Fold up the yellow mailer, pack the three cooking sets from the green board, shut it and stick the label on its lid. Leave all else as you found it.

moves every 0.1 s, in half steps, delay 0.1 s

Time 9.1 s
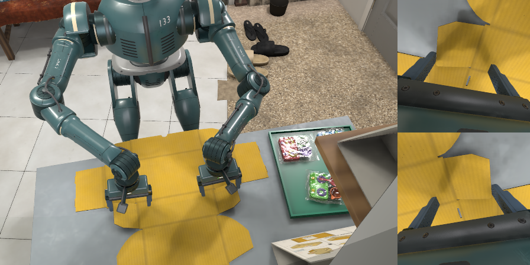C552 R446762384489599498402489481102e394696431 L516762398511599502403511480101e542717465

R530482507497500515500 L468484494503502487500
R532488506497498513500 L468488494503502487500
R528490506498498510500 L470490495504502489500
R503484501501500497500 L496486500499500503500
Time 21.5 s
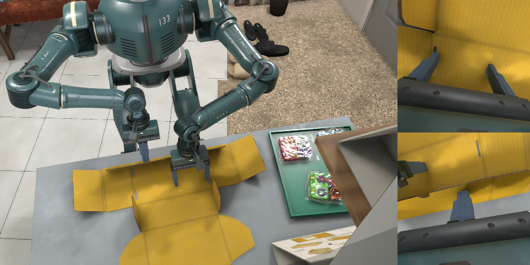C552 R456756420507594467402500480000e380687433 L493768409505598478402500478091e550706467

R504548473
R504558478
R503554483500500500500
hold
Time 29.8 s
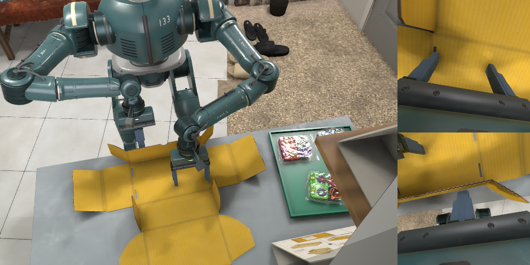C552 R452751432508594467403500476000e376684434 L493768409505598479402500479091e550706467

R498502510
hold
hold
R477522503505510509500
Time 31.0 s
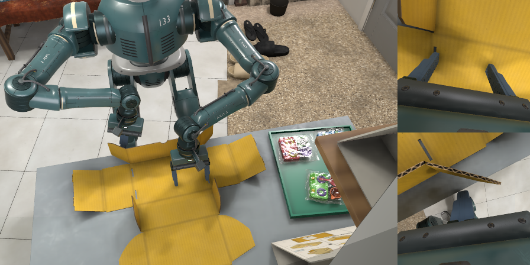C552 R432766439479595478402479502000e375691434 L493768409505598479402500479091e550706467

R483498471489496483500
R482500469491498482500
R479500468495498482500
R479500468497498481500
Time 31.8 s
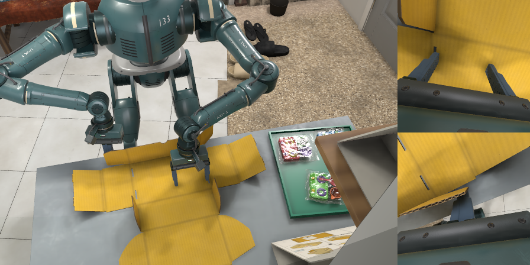C552 R424765426505595470400505501000e350692446 L493768409505598478402500479091e550706467

R506502468508500480500
R519502463516500478500e492496506
R536500457524498477500
R549498455528496479500
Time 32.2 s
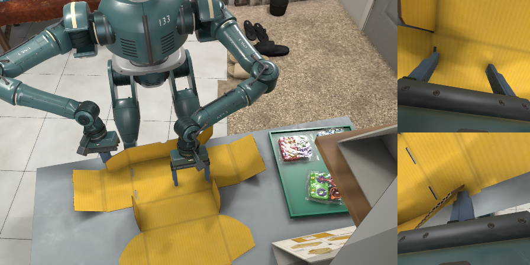C552 R426766420519595477402520502000e346692450 L493768409505598478402500479091e550706467

R555498458531492486500
R561500465533490494500
R563500475535490502500
R560502499532490511500
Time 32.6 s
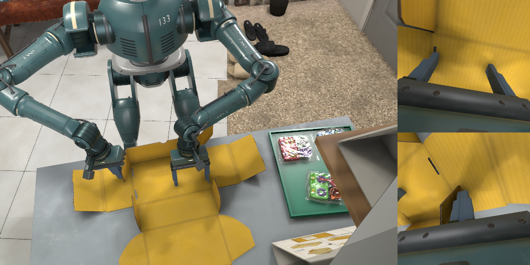C552 R437765411530595501405530503000e356693442 L493768409505598478402500479091e550706467

R556502521529492517500
R545504540525494523500
R538504548519494528500
R536504553513496534500
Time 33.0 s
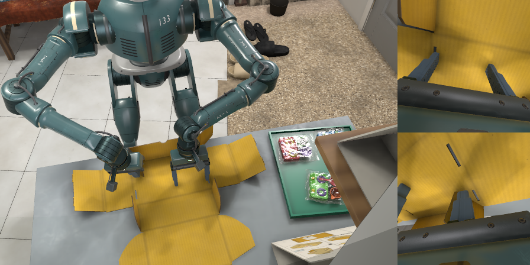C552 R449765414518595524402518502000e375695434 L493768409505598479402500479091e550706467

R536502553506498535500e582480485 Le502514504
R524502535502500521500 Le500504500
hold
hold
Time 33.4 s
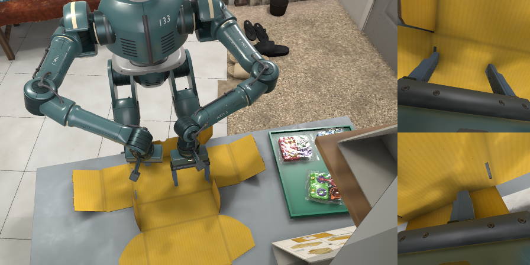C552 R456765425497595530400496501000e390692431 L493768409505598478402500479091e550706466

hold
hold
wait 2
R498502496
R490500485500500491500
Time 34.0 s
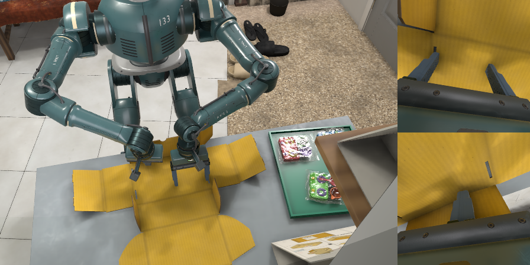C552 R456765425497595530400496501000e390692431 L493768409505598479402500479091e550705466

R484500472499500485500
R480498465497500481500
R479498463496500479500
R473496460492502475500
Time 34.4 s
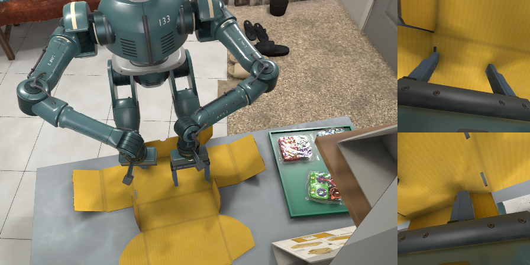C552 R453765420506596529400506501000e383693432 L493768409505598478402500479091e550705466

R468494455484506472500
R460492457478508475500
R452492468475508481500
R449492488471510488500
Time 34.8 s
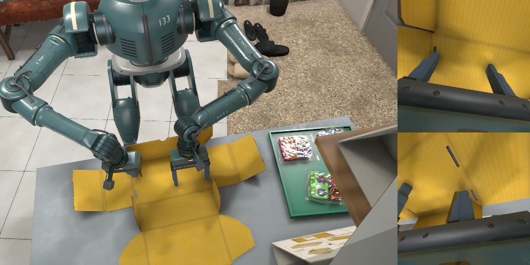C552 R446763412525595517403524503000e368694436 L493768409505598478402500479091e550705466

R451494505470508495510 L500522504503502501485
R470496490477496507506 L504500503
R492496466485486519508e522480486 L506474499503502501476
R503494453488482524500e547476474 L511448495501500502500e507476501
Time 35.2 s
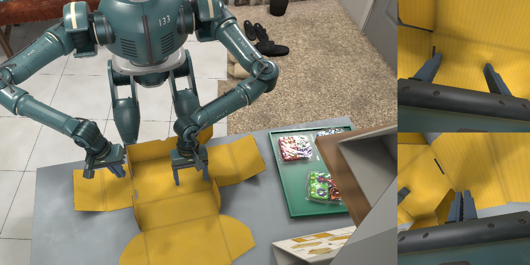C552 R436762410528596497404528500002e355692443 L493768409505598479402501480076e550705466

R504496455488480524506e552480474 L511436490501500502485e510474502
R506498454488480524500 L517444485503500501500
R517494458487482522520 L525446474505498502492
R542498476488486515500 L532458470508498503500
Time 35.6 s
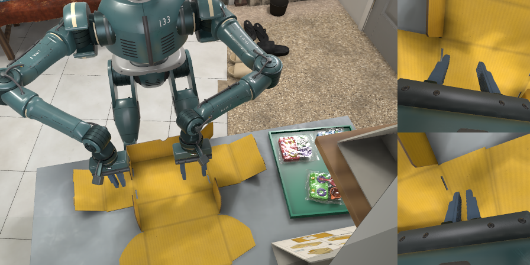C552 R437760400512599491402510484011e366688437 L496756407504598480402500480052e552699467

R566502493488490511533 L536464464508498503494
R583506509488496504500 L538468460510496502500
R588510518491500500540 L538470460510496502496
R582524519495500498533 L537480459508498503500
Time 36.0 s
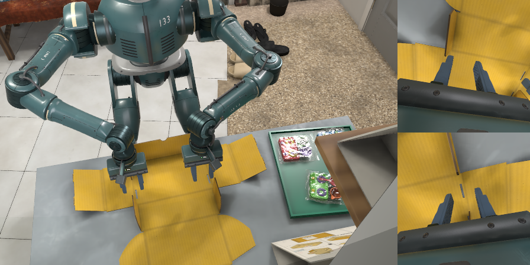C552 R450761397504598483403500476047e380687433 L504748400503599487403500477040e550696465

R572538517496500497528 L539492453508498503500
R546548510 L535506451509500500500
R521546505 L530516453507500501500
R505530502 L517514471504500500500
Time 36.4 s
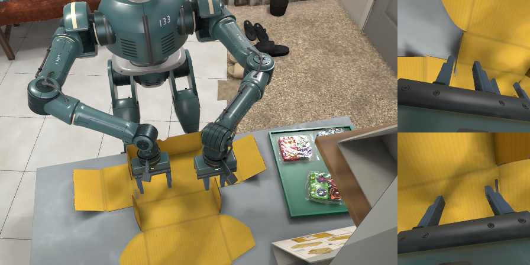C552 R464768401505598480403500476083e393691431 L512745390501600495403500476036e543695461

L507510487
hold
hold
hold
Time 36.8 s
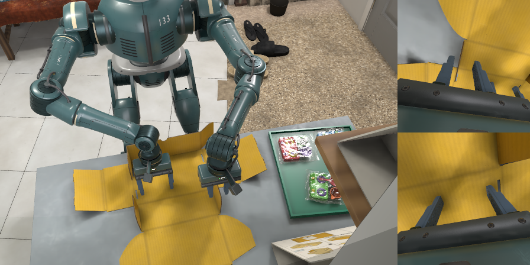C552 R465768400505598479403500477083e394692431 L514747387501600497403500477036e538695459

hold
L503504496
hold
hold
L500504496
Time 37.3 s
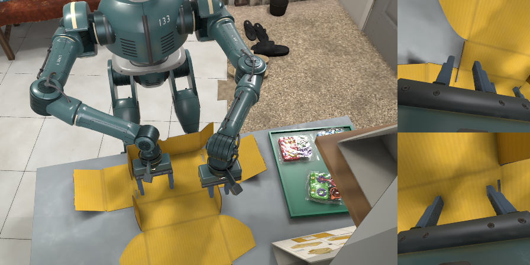C552 R465768400505598479403500477083e394692431 L514747386501600496403500476036e538695459

hold
L501504497
L502512499500500500495
L504526498
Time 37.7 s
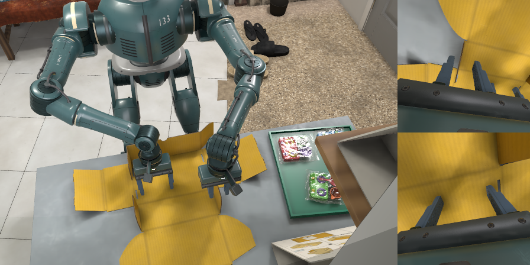C552 R465768400505598479403500477083e394692431 L514747386501600496403500476036e538695459

L504536498500500500495
L504538498
L504530498501500502495
L503516496
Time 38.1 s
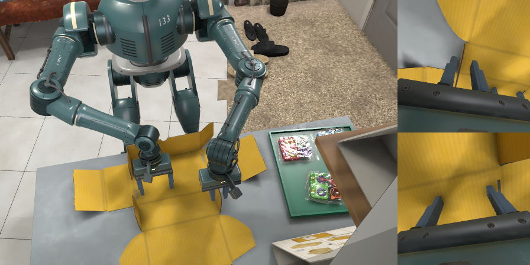C552 R465768400505598479403500477083e394692431 L514753387501600496403500476027e538699460

L501506497500500500495
hold
L501502497500500500495
hold
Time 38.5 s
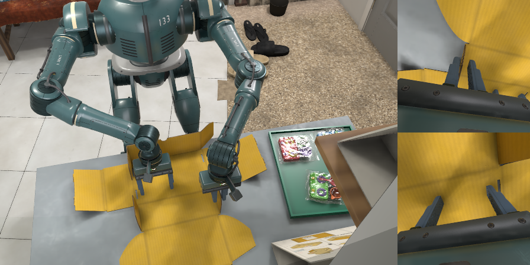C552 R465768400505598479403500477083e394692431 L514755387501600496403500477017e538700460

L501502497500500500497
hold
L501504497502500499497
hold
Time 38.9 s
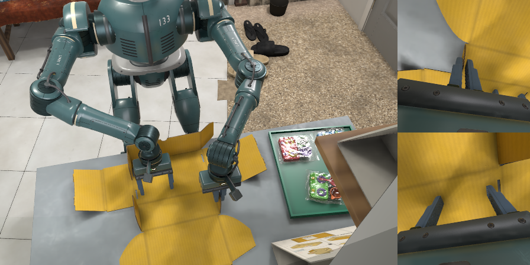C552 R465768400505598479403500477083e394692431 L514755386501600496403500477008e538700460

hold
hold
L500498504496500500497e518492504
L497486517490500498500e546486519
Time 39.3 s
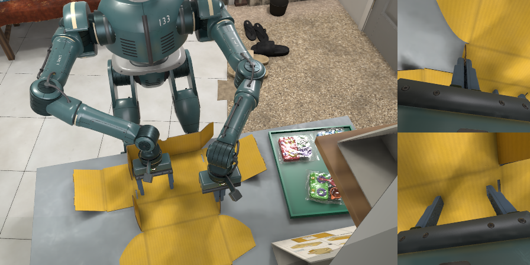C552 R465768400505598479403500477083e394692431 L514755386501600496403500476002e538699460

L494478528486500498500
L491474536485500497505
L489476539487502497500
L487480540487502497500
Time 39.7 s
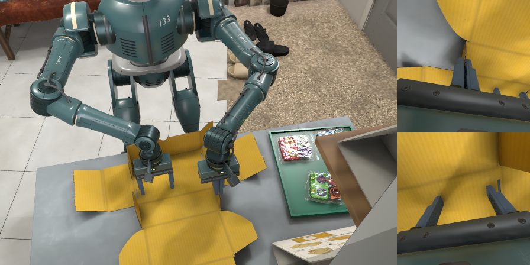C552 R465768401505598479403500475083e394692431 L514752391504599484403500476003e549697465

L487486540487502497500
L486492543487502497500
L486498543487502497500
L486504543487502497500
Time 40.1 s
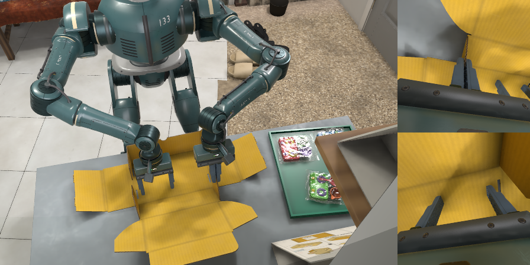C552 R465768401505598479403500475083e394692431 L512748399507595471403500475003e558696471

L486510543487502497500e525500523
L486514543487502497500e522498520
Re504504500 L488520542489502496500
L488526542489502496500
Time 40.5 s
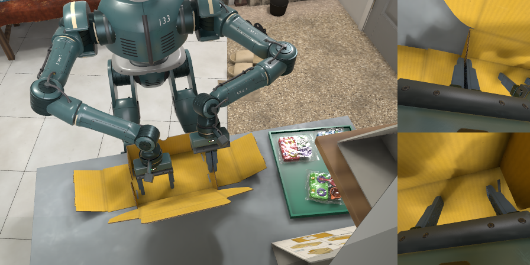C552 R465768401505598479403500475083e394692431 L510748408510590458403500476003e564696476

L489530539487502497500
L490536537487502497500
L491532527492502497500
hold
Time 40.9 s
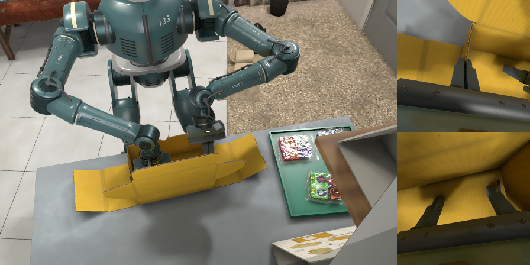C552 R465768401505598479403500475083e395691431 L508752416513584447403500476003e567699480

L499514503
hold
hold
L500516504495500498490
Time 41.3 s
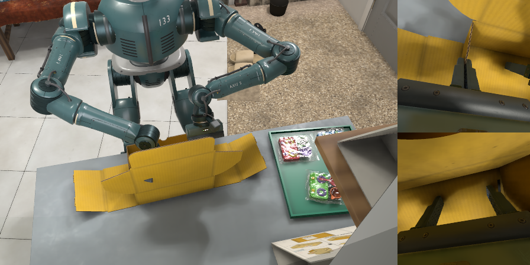C552 R465768401505598479403500475083e395691431 L507753417514582445403500476002e567700480

R499520503503502501471 L499518507485500497500
R500486509505500502500 L500516504490500498500
R499446516508498503460
R494408519504500500467 L502508499503500501500
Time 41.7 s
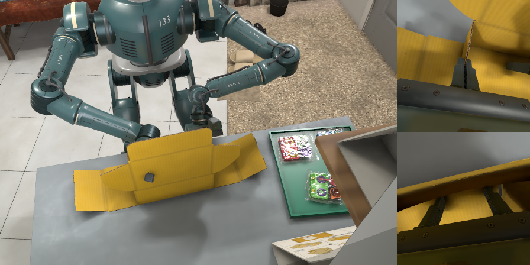C552 R465767402504598481403499475070e395690431 L507754418515577438403500476002e568702481

R484404526502500499460
R477416539502500499500
R471430553503500501469
R466458569
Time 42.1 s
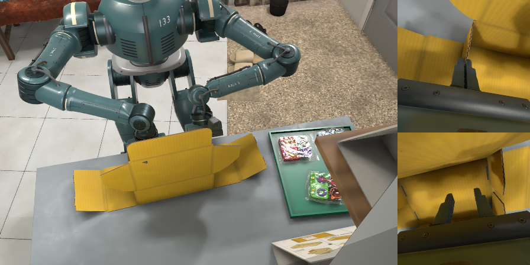C552 R462748408505598483403500475034e388680432 L507754418515577438403500476002e568702481

R459486583504500503482
R459500591505500502500
R459506588505500502493e465490511
R464530570e474502506
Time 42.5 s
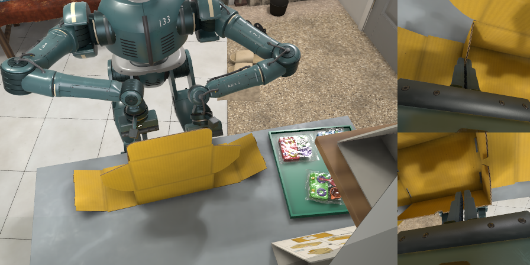C552 R456742423504599484403500474005e379675435 L507754418515577438403500476002e568702481

R471550548e480516501
R482538527
hold
R500502500
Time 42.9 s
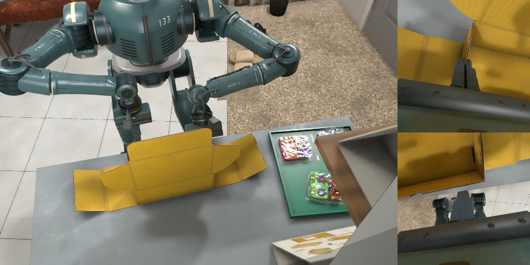C552 R448749436504599486403500474000e375677436 L507754418515577438403500476002e568702481

hold
R501502497
R504502482
R508502467
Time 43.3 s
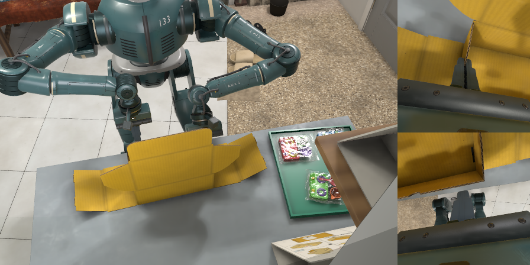C552 R448749436503599486403500474000e375677436 L507754418515577438403500476002e568702481

R505500475
R495500489
R460498487
R420498475502502499500
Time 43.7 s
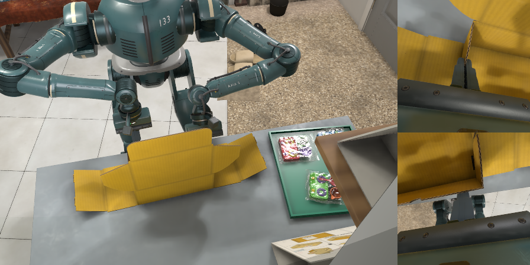C552 R448749432503599486403500474000e374678436 L507754418515577438403500476002e568702481

R403498468504504495500
R409498461507508492500e403514552
R425500455512516487500e423516548
R442504451516522483500e444518540
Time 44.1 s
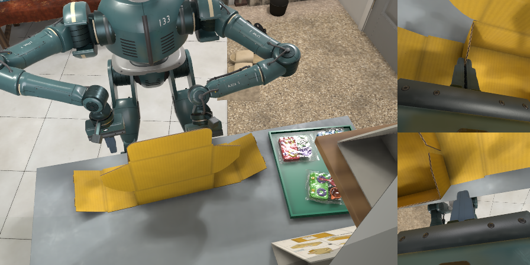C552 R428749424508599490402505479000e355680445 L507754418515577438403500476002e568702481

R450506449520524481500e454526533
R453504448519524479500e466526526
R451504448519524479500e473520523
R452504450519524479500e479516520
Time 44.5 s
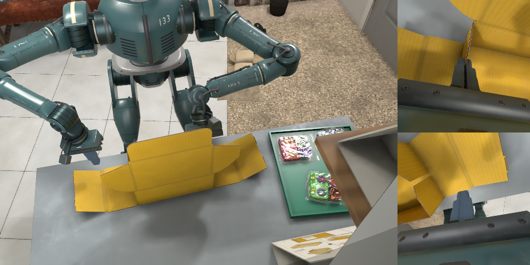C552 R417750414522598501402522499000e344685452 L507754418515577438403500476002e568701481

R453502448519524479500
R453502448519524479500
R453504448519524479500
R452506450519524479500
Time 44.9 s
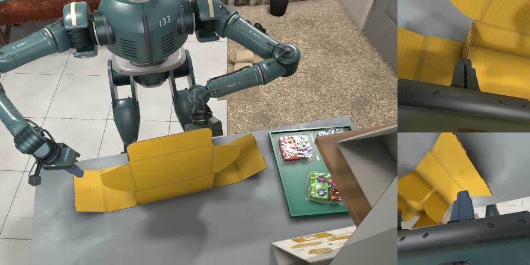C552 R406750403538592510409536520000e340689456 L507754418515577438403500476002e568702481

R454508449519524479500
R456520453520522481500
R472552467513516486500
R491578482506510495500
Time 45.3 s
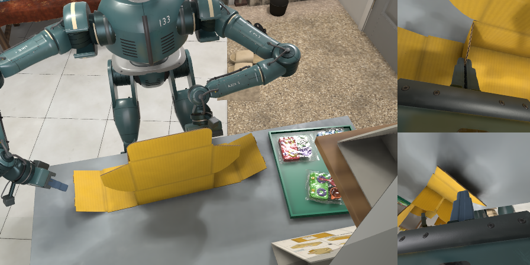C552 R396753392554583515420545541000e342693454 L507754418515577438403500476002e568702481

R499558494502504499500
hold
R500502500
R500500500500500500500
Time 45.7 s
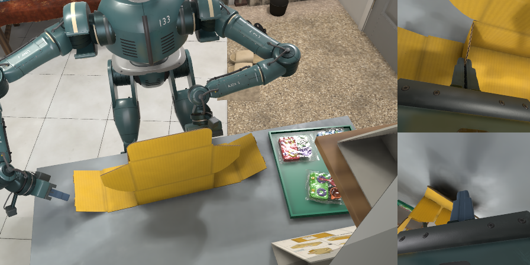C552 R396763391555582514422545543000e344698452 L507754418515577438403500476002e568702481

hold
R503502501
R519510506
R535514511500500500510e504496495
R542500512501500497506
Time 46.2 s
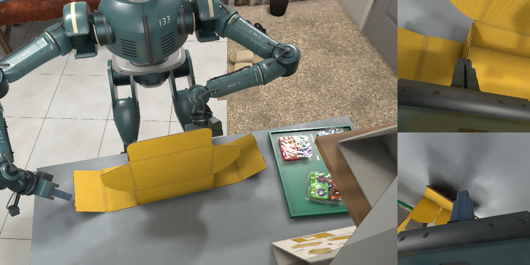C552 R398764392556582515422545543000e344698452 L507754418515577438403500476002e568702481

R541482510502500495508
R539474511501500493500
R541472510501498493522
R551476512496490488500
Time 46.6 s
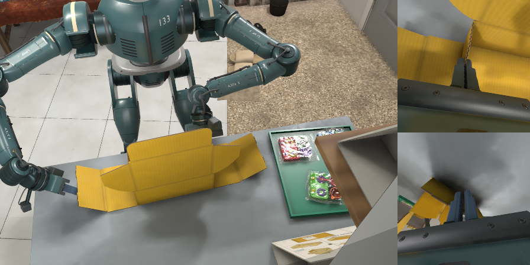C552 R407760395559580515424548543010e344697451 L507754418515577438403500476002e568701481

R559484515490484485522
R547488514488482486500 L496508500
R523490506490484489520
R510490502491486491500
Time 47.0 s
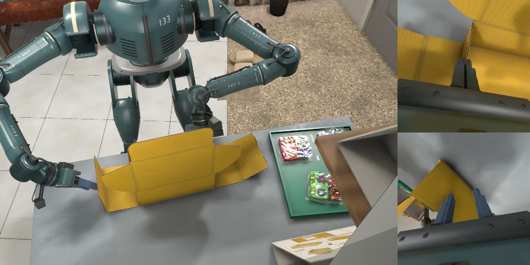C552 R417757397564575517424557531040e345698451 L507754418516577438403500475002e568702481

R512488501488486490521
R528480506485482488500
R544472511483480484521
R547476514486482487500e506496495
